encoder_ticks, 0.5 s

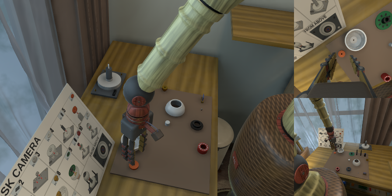R joints -3 20 39 93 -1 27 42, 552 24 85, 0 -1 -100, -63 -77 1, 48. Torso joints 271. Camera 541 537 829, -2 -72 -69, -100 -4 6
2018,2273,2497,3108,2041,2361,2531,48,271

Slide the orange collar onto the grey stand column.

2014,2301,2514,3095,2054,2321,2490,48,271
